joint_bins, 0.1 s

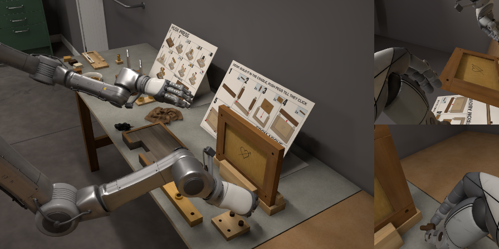R joints 23 12 20 85 1 -60 60, 721 -488 81, 53 34 -78, 50 -87 -4, 2, tips 16 38 134, 17 63 135, 7 49 68, -11 46 61. L joints 47 24 -60 82 12 2 0, 743 -103 205, 73 -48 -49, 12 80 -59, 54, tips 13 -16 134, 25 -86 135, 6 -86 135, -11 -87 131. Torso joints 830. Base. Camera 212 -1024 791, 43 73 -53, 86 -51 0

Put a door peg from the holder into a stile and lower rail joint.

130 128 127 126 125 123 152 0 128 128 128 128 128 128 128 128 128 128 128 128 128 128 128 128 128 128 128 132 128 128 128 128 128 128 128 128 128 128 128 128 128 128 128 128
